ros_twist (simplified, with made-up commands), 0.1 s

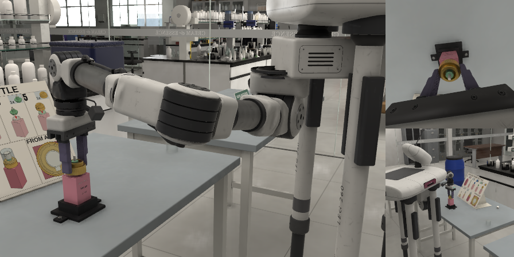R 711 28 117, 1 -1 -100, 41 91 0, 45. Base. Camera 469 915 428, -3 -97 -25, -100 3 0

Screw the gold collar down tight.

twist: {linear: {x: 0.003, y: 0.005, z: -0.004}, angular: {x: 0.04, y: 0.02, z: -2.12}}
gripper: {position: 0.039}
cmd_vel: {linear: {x: 0.000, y: 0.000}, angular: {z: 0.00}}
